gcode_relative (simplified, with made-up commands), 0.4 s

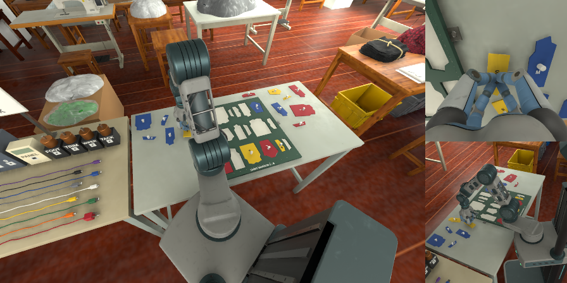R 496 -244 35, 0 -1 -100, 99 10 0, 5, tips 0 -10 156, 12 0 157, 0 14 157, -12 0 156. Base. Head -48 54. Camera -11 109 722, 39 -44 -81, -74 -67 0

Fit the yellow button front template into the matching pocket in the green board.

G91 G1 X-4.7 Y-44.2 Z26.4 A-0.1 B-0.1 C4.9 S0.0
